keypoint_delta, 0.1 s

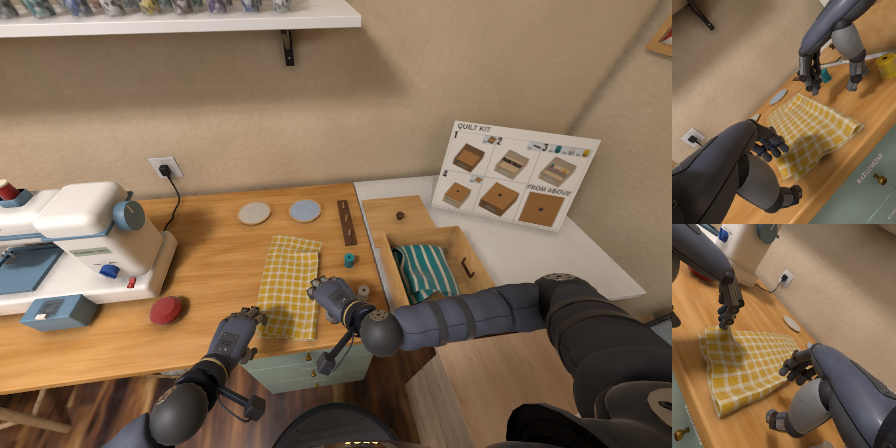R -35 595 264, -19 95 24, -60 -31 74, 49, tips 15 15 124, 21 79 125, 4 79 125, -13 79 122, -28 82 110. L -183 607 198, 6 95 32, -18 32 -93, 48, tips 15 -15 125, 21 -78 126, 4 -79 125, -13 -79 122, -28 -81 110. Base. Head -8 48. Camera 658, 0 74 67, 100 0 0

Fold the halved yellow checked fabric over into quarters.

R500519443492499517499483529t500498500i500503500m500503500r500503500l500503500 L501508482504501513515485519t500504500i500496500m500496500r500496500l500496500 B500500500
